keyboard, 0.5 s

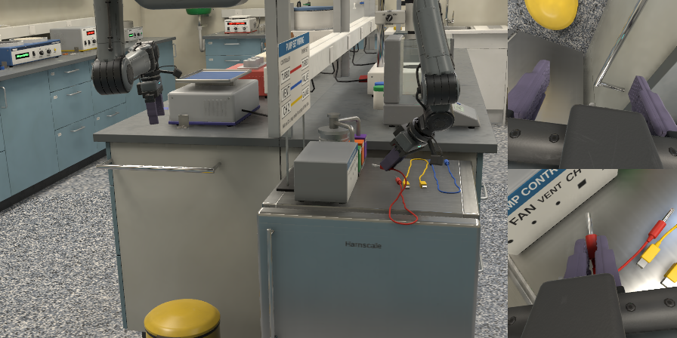R 342 476 1733, -48 73 49, 71 -1 71, 12. L -330 408 2164, 8 99 7, 6 -7 100, 94. Base. Camera 562, -1 27 96, 100 3 0

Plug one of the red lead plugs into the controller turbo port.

R> a30 f8 s69 q27 x12
